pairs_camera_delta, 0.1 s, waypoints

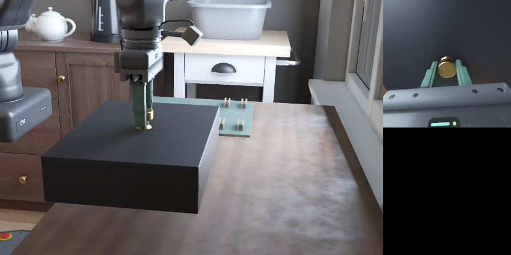R -84 -20 868, -2 95 32, -15 31 -94, 33. Base. Camera 464, 1 -95 -32

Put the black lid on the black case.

position x=+3 y=-42 z=+66 rotation rx=+0.0 ry=-0.6 rz=-0.2 grip=-9 | base forward=+0 left=+0 turn_left=+0.0
